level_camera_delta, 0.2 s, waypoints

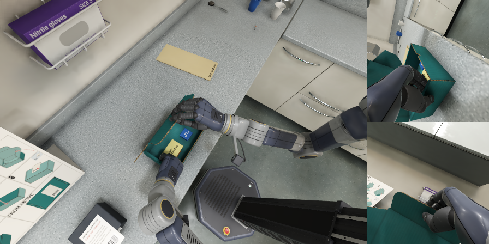R 6 449 205, -86 49 14, -47 -86 20, 0, tips 18 47 121, 23 59 125, 2 54 126, -13 52 122, -27 53 110. L -24 636 94, -36 88 31, -65 0 -76, 3, tips 14 -37 124, 21 -56 125, 3 -54 125, -12 -53 121, -28 -52 109. Base. Camera 694, 6 91 40, 100 -6 0

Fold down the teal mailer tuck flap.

R500526503503500502500t499497501i499500500m502500500r500500500l500500500 L501500500500500499497t500460478i498526485m502514492r500506497l500500500 B500500500
